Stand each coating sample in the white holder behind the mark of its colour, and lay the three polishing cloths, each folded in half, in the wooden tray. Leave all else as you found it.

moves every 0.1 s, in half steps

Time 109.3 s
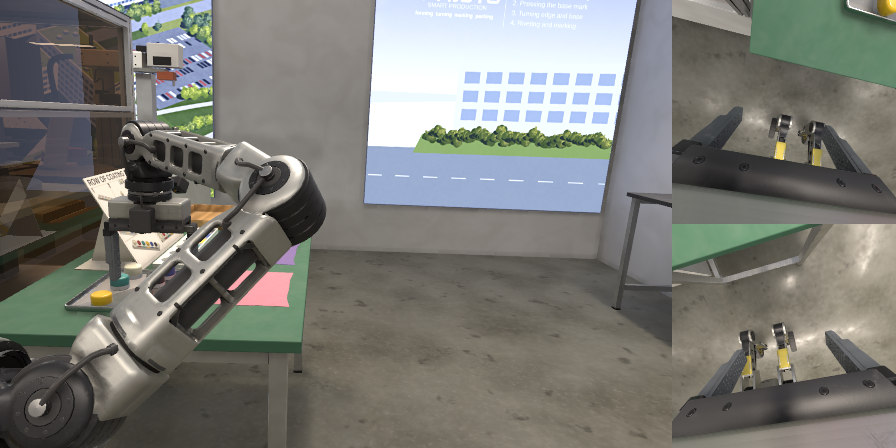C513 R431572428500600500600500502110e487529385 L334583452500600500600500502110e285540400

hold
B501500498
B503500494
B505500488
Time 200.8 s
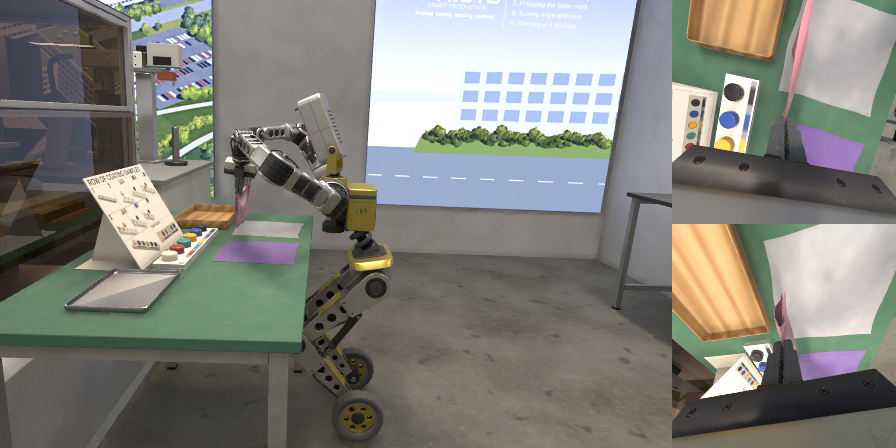C513 R412577728489595470599512504002e459527806 L414577678487595529599513504002e456543604

R487498609502500503500e526556578 L487500609501500506500e451468577
R487500609501500506500 L485500610501498506500e457470583
R487500609501500506500 L485500610500498507500e460472588
R490498607500500504500 L487498606500500507500e466476591
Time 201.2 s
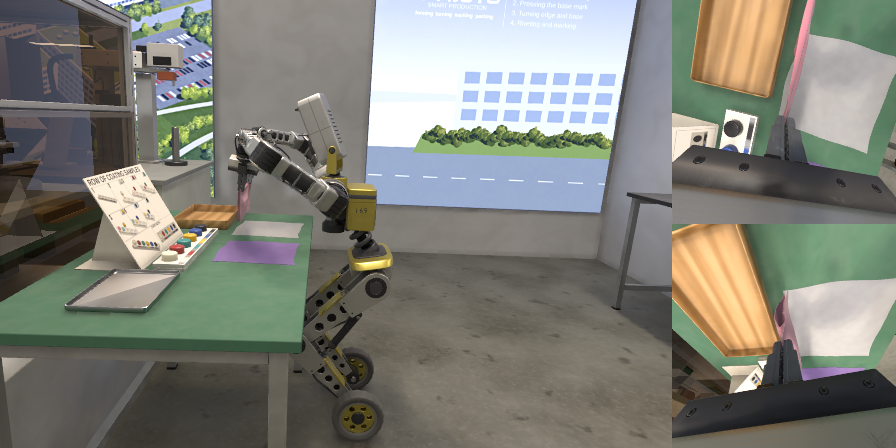C513 R408577755485594470598517504002e467538822 L410577705482594529598517504002e446537622

R490500595502500503500e526552543 L488498596e474482584
R491502581502500503500e517548532 L489500582500500504500
R492500552e511528519 L492500552
R498498524501500502500 L496498524
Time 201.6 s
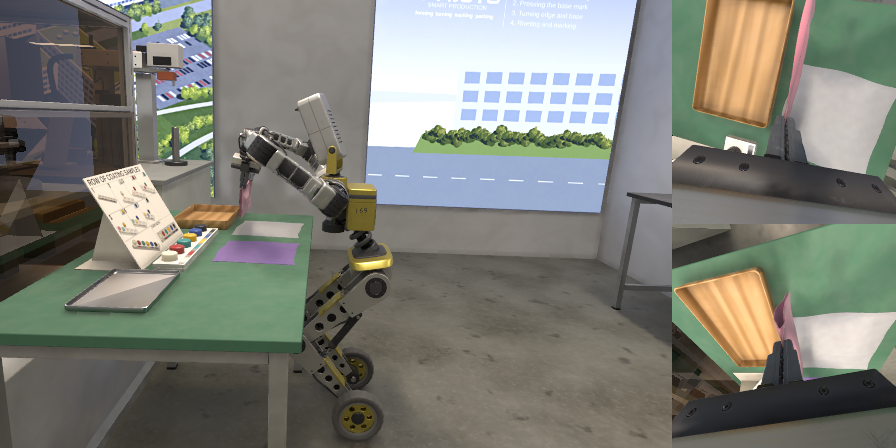C513 R406577771483594470598519504002e471548829 L409578721480594529598520504002e441534638

R500498507 L497498507
hold
hold
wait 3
R493500500501500502500 L493500500499500503500
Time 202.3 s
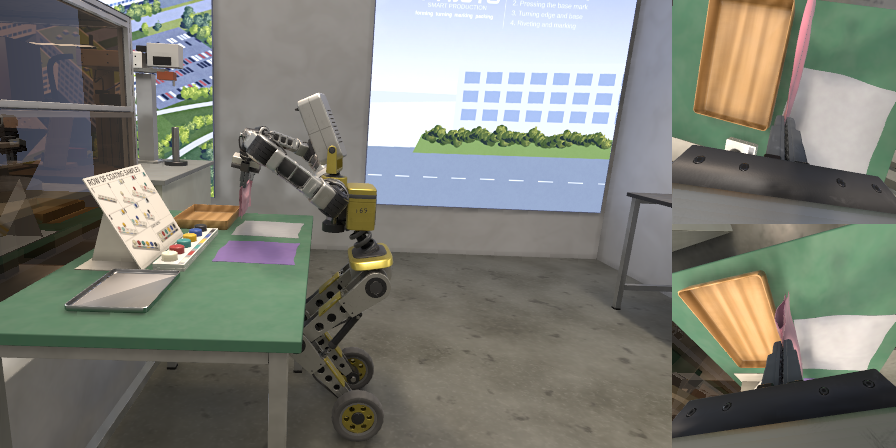C513 R406577773482594470598520504002e472548829 L408577723480593529598520504002e441534639

R483500499500500504500 L483498499500500504500
R460500499499500510500 L460498499501500509500
R436498499499500514500 L435498497499498514500
R415498498500500519500 L416500500498498520500
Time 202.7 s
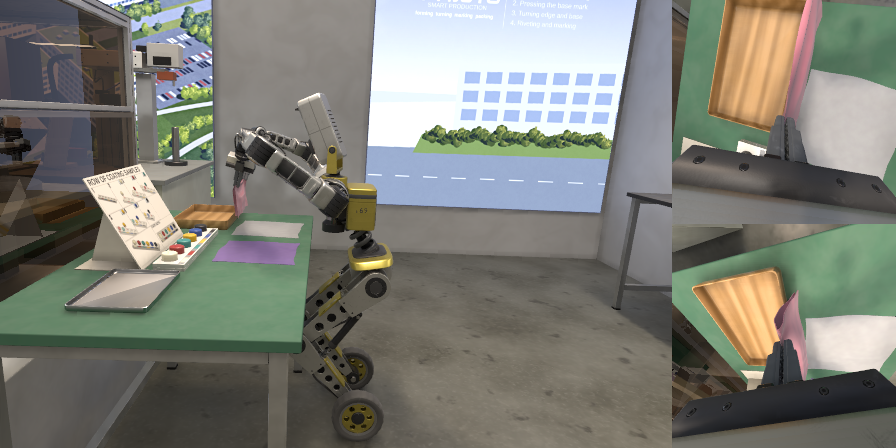C513 R398577773476592470596526504002e468547828 L400577723473592529596527504002e440535640

R403500498499500522500e465486477 L404498500497500523500e494508520
R398500499498500524500e463488474 L400496498498500524500e490510522
R397498500498500524500e460494473 L397494497501500525500e487514522
R398500499498500524500e457500472 L400500498500500523500
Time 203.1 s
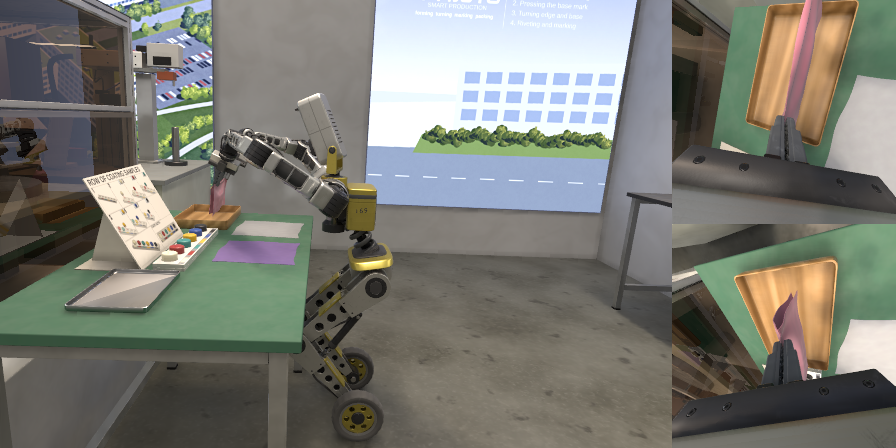C513 R379577772464588469592540504002e460545822 L381576722460587528591540504002e437538645

R403506498499500522500e456504470 L405506497498498520500
R417516499500500516500e457508472 L416516497499498514500
R429528499501500509500e460512473 L428528497499500510500
R438538498e460516473 L438538498
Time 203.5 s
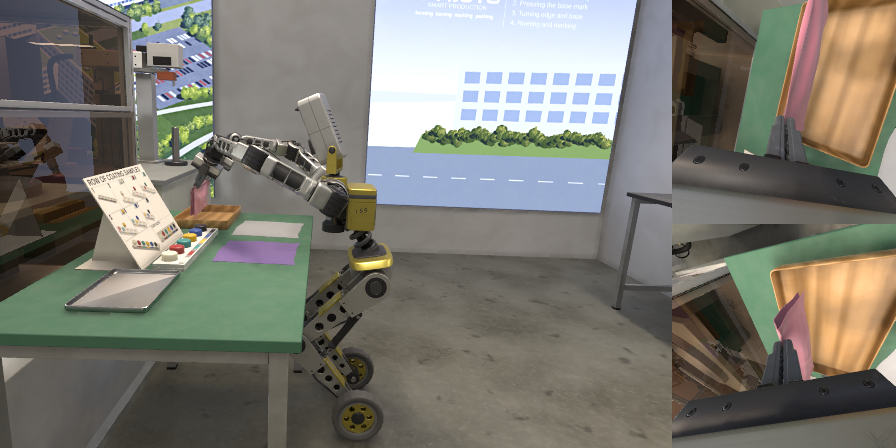C513 R358580772453582469586551505002e450547815 L360580722449582527585552504002e433544652

R448544499499500503500e465520477 L450544498
R469546500e479518489 L471546499
R494546501500500500500 L493546500502500499500
R523544503501500497500 L521544499501500497500
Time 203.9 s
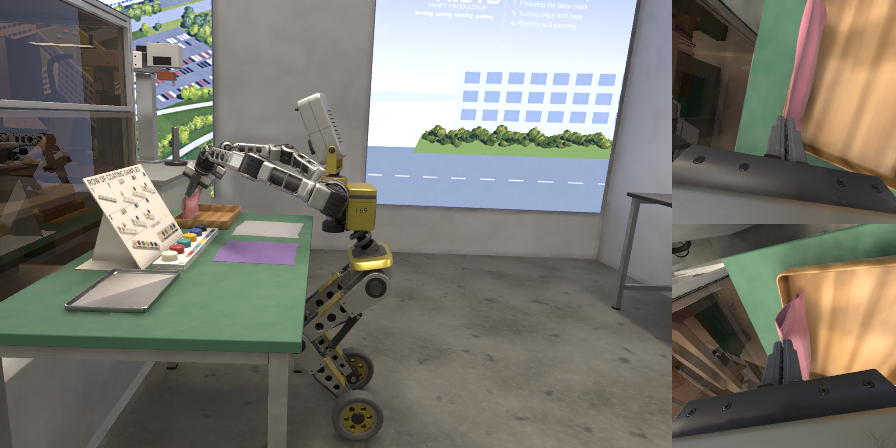C513 R350590771452582468585552505002e445551812 L353590722449581527585552504002e431550654

R543544502500502496500 L542546500500500496500
R553544503500502496500 L553544503500500496500
R554546504501500495500 L553544503500500496500
R554548504500498493500 L553546503501500495500e504494476
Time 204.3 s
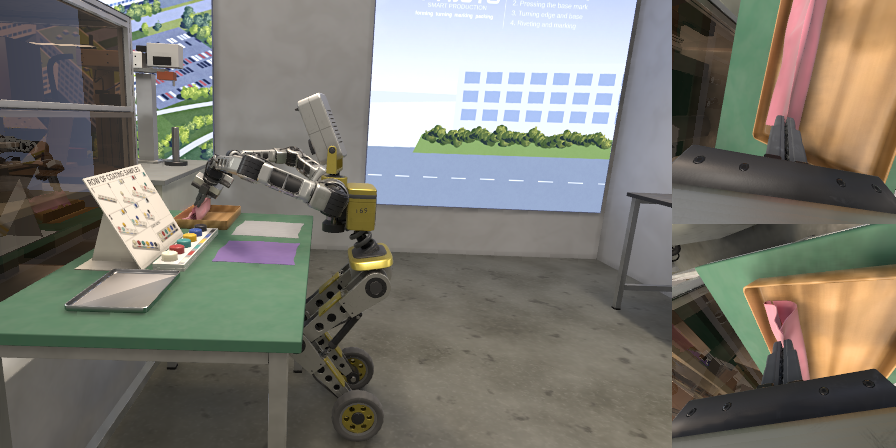C513 R361600772455584469587549504002e451553820 L363600722451583527587550504002e431550648

R555546502 L555546502500500493500
R555544502501500495500 L555546502
R553544503501500495500 L553546503500500496500
R549540503500500496500 L548542501501500495500
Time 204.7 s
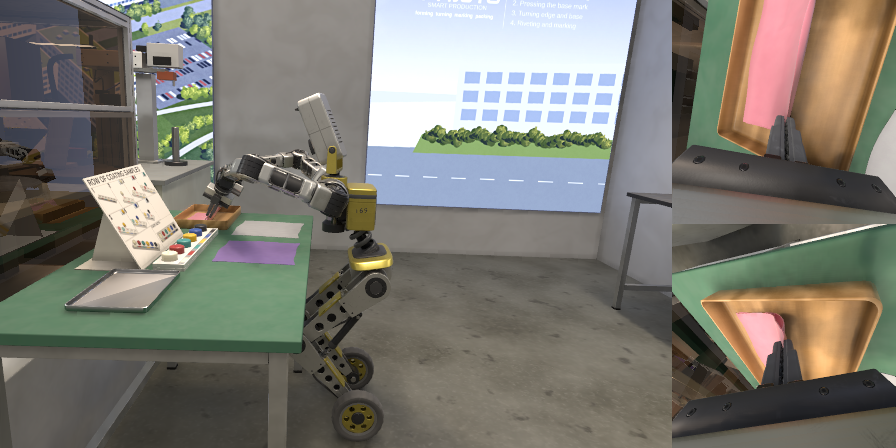C513 R371609772458585469589546505002e458557826 L374609722454584528588547504002e431550644

R542534503500500496500 L540534501500500496500
R526522500 L526522500
R513512502501500497500 L512512500499500498500
L504504500
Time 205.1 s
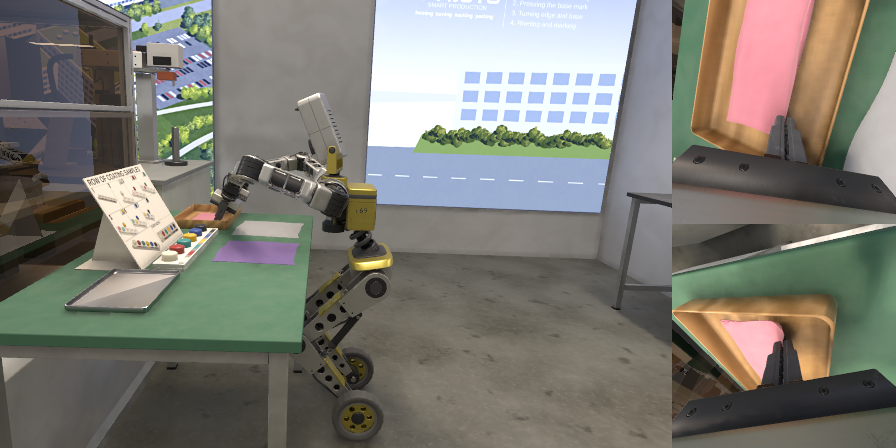C513 R379615773460586469590544505002e462559829 L381615723456585528589545504002e431551643

R501502502500500500520 L503500501502500499520
R501500502
R502500499 L503500501500500500500
hold
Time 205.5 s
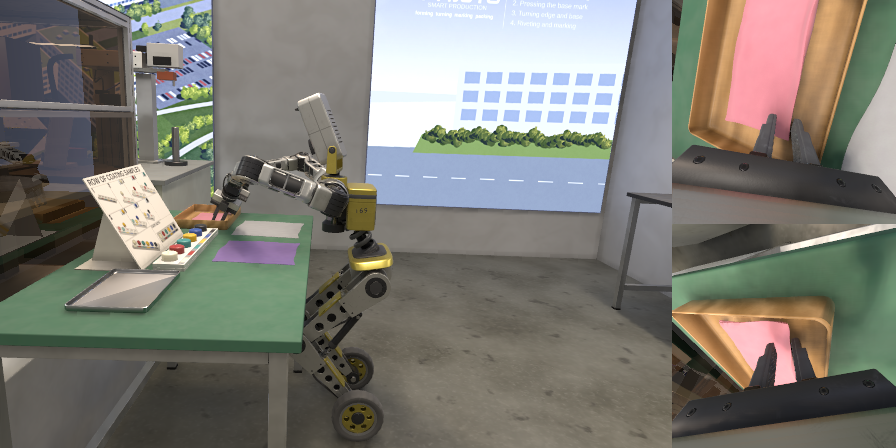C513 R379616773460586469590544505022e462559829 L382615723456585528590544505022e431551642

hold
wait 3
R503498501 L500498500
R504494500 L503494501
R510482501 L510484501e507484500
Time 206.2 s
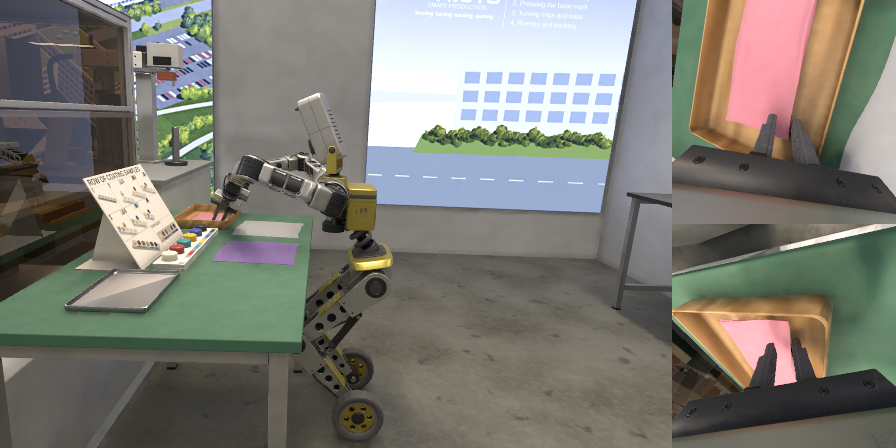C513 R380615773460586469590544505022e462559829 L382614723456585528590544505022e431550642

R517470501501500497504 L519472500499500498504e511476498
R526454500500500493500 L529454501499500494500e512474493
R534440498500500488506 L535440500500500488505e514472489
R542434493501500486500 L542436493502500485500
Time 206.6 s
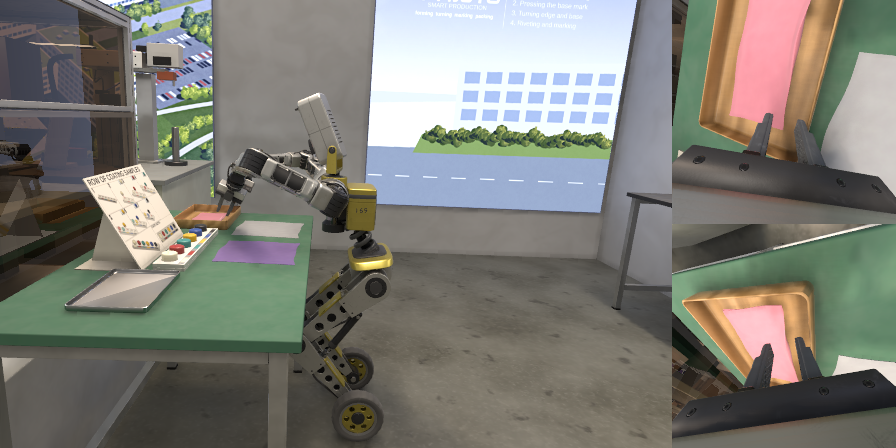C513 R385605773464588469592539505031e465557830 L388605723460587528591540505031e434545641

R547438481501500483500 L547440481501500483500
R546458453501500483500 L546460453500500484500
R544482426501500486500 L542480427499500487500
R543498408501502490500 L541498409500502488500e533502412
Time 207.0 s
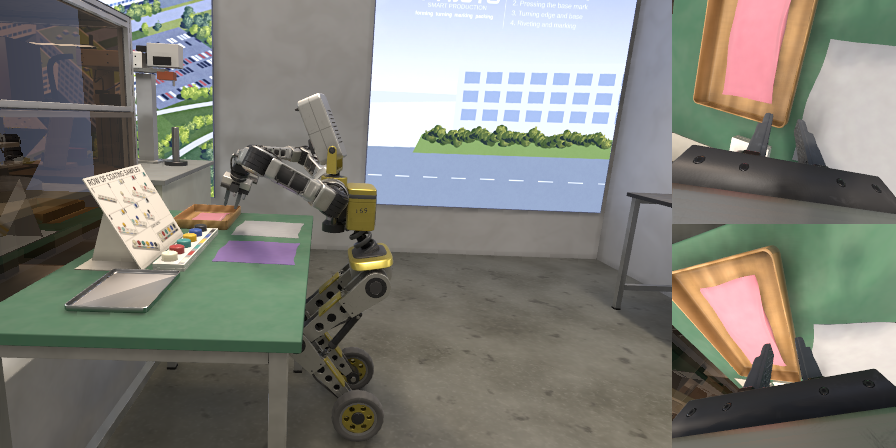C513 R397596761475592470596528505031e464552827 L399596711471592528596529505031e439542630

R542504400499502491500 L543506401501502490500e541508407
R542506397499500491500 L542508397499500491500e548518405
R542508397499500491500 L540510396499500491500e554524408
R542508397499500491500 L540508396499502491500e559528412
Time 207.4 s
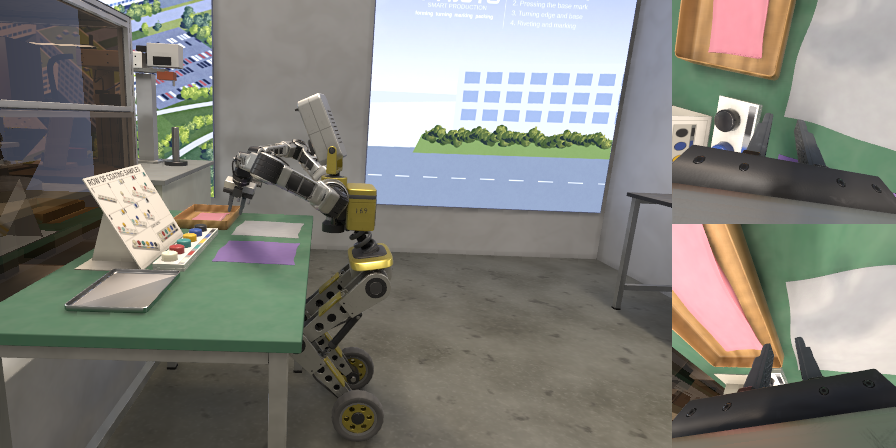C513 R406597738481594470598521504031e455544818 L408597689477593529597523504031e449545610

R543506398499500491500 L540508396499502491500e564534417
R542506400500502493500 L540510396499500491500e571538421
R541508398499502494500 L542510397499500491500e577540430
R542508397498500492500 L541508395499502491500e580542439
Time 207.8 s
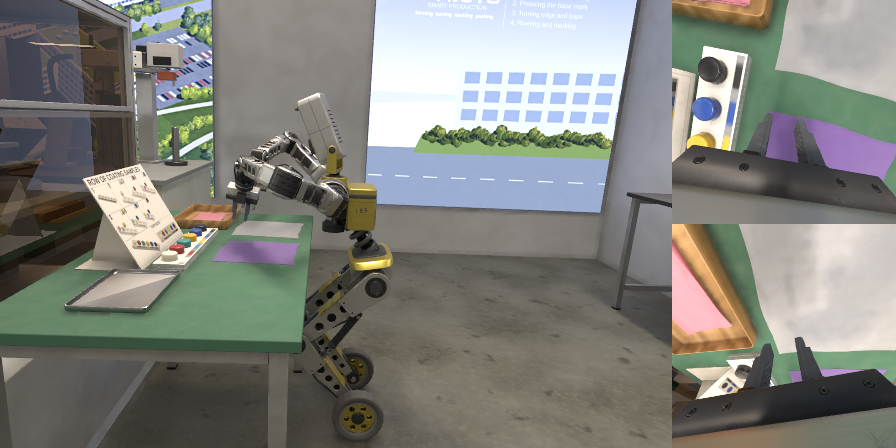C513 R416599716486595471599516503031e446535802 L418599666483594529599517503031e465553592

R542506400499500491500 L540508396499502491500
R542506400499500491500 L540510396499500491500
R542506397499500491500 L540510396498500489500
R541506398499502491500 L540508396498500489500
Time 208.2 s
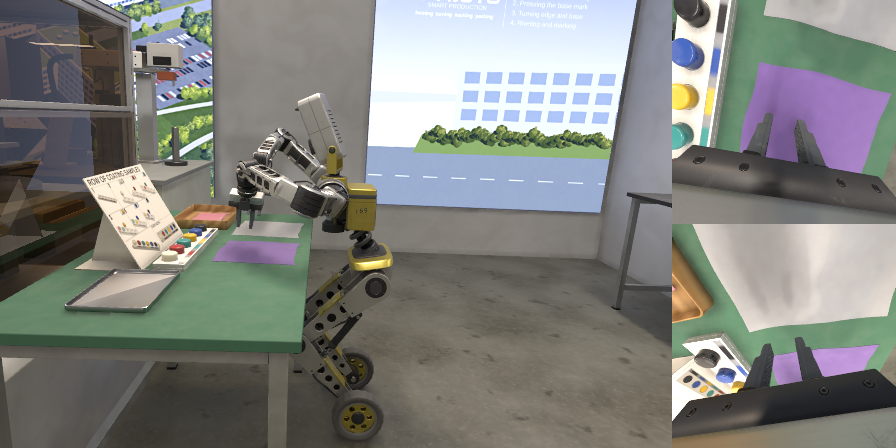C513 R425601693492595471600509502031e439531781 L426601644490595530599510503031e483564582

R542508400499502491500e489492401 L540508396499500491500
R542508400500500493500 L541510395499502491500
R540506401499500494500 L541510398499502491500
R538506409498500492500 L537508407499500491500
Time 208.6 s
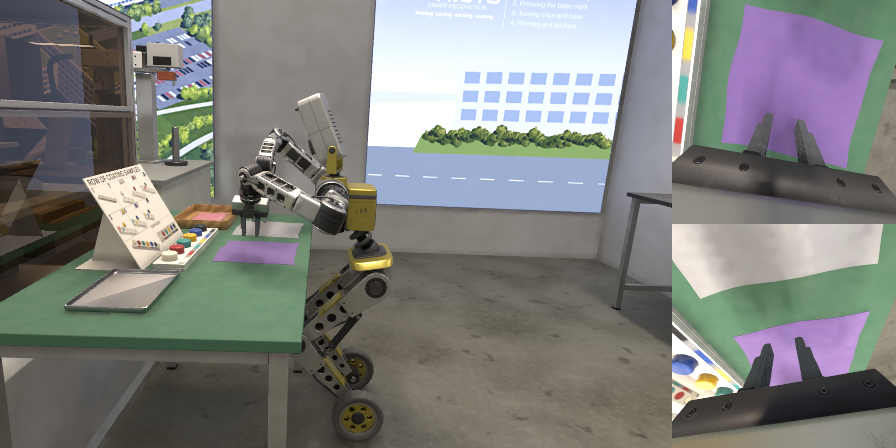C513 R434602671498596471600503502031e438531759 L435602622496595530600504502031e499575579

R531504425499500494500 L529506421498500492500
R519502451 L519504446499500494500
R509502476499500498500 L509504473
L502502492
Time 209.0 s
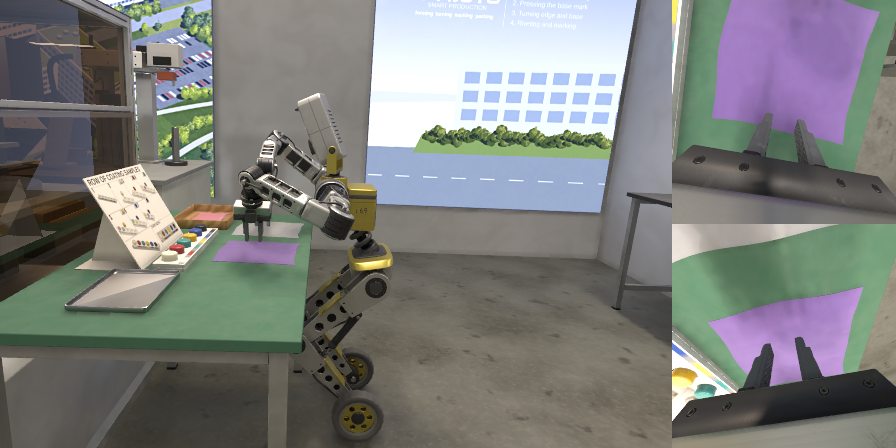C513 R438603662501596471600500501031e438533748 L439603612499595530600501501031e504578579

hold
R500500500 L499500498
hold
L500500500
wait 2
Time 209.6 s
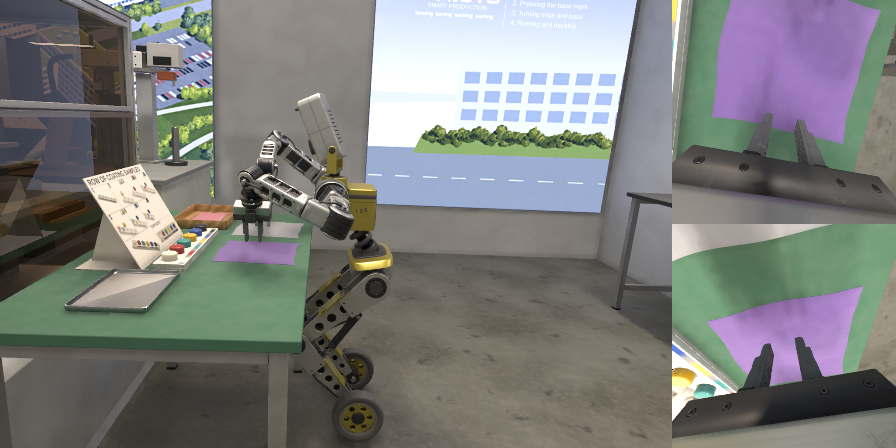C513 R438603662501596471600500501031e438533748 L439603612499595530600501502031e504578579

R500506500 L500506500
R502514499 L502516499
R504532500 L504532500
R507550500500502500500 L504548500
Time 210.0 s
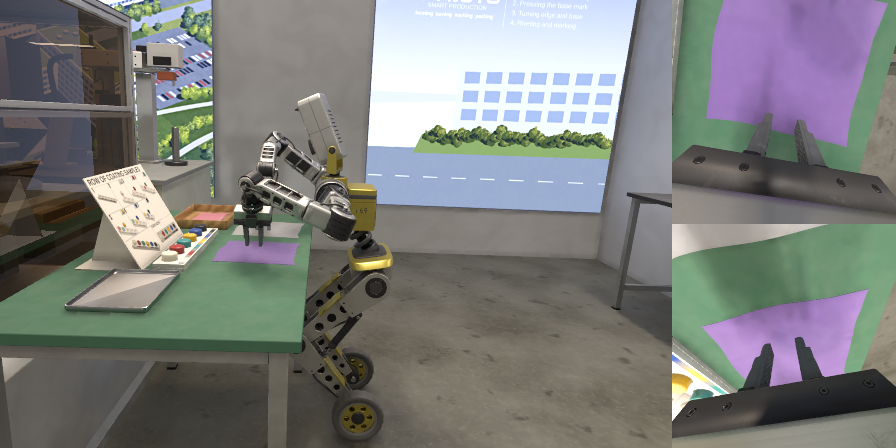C513 R439608662500596471600500501031e438534747 L440608612499595530600501502031e506579580

R504556500 L503554498e516518504
R502550499 L502550499
R502538499 L500538500
R501526502 L500526500
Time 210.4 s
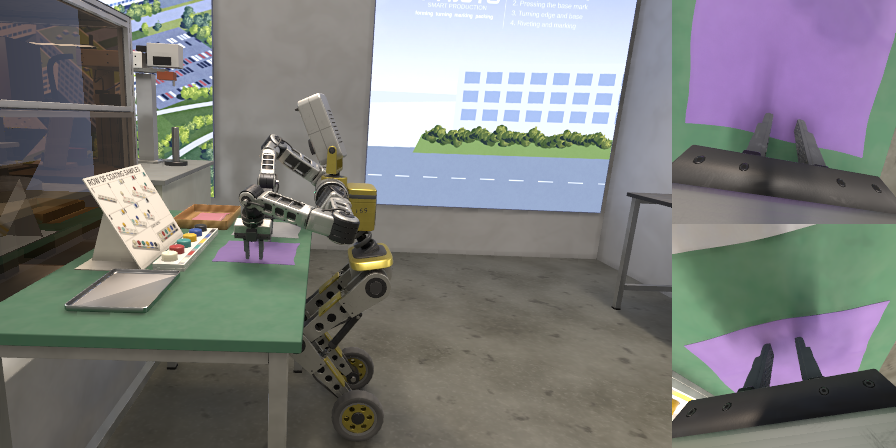C513 R439617662500596471600500501031e436537745 L440617612499595530600501502031e509582580

R500514500 L500514500
R500506500
L500504500
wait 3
R500504500500500500495 L500504500500502500495
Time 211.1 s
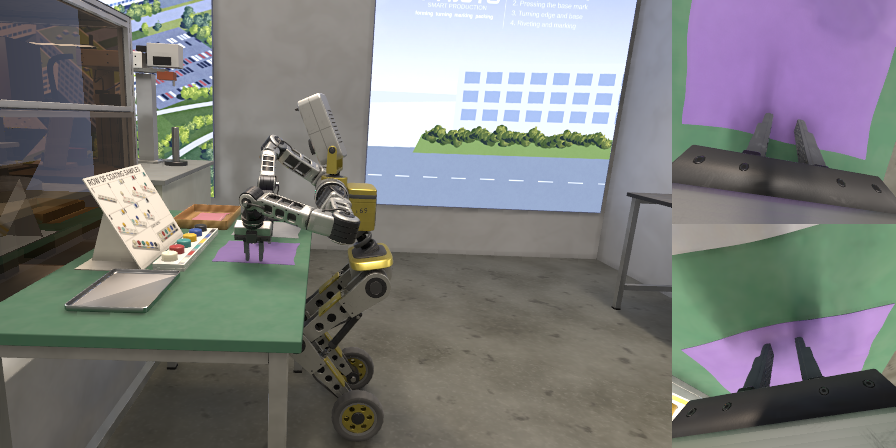C513 R439619662500596471600500501031e436538744 L440619612499595530600501502031e509582580

hold
R500504500502500499495 L500504500500500500495
hold
R500504500500500500495 L499504498500500500495
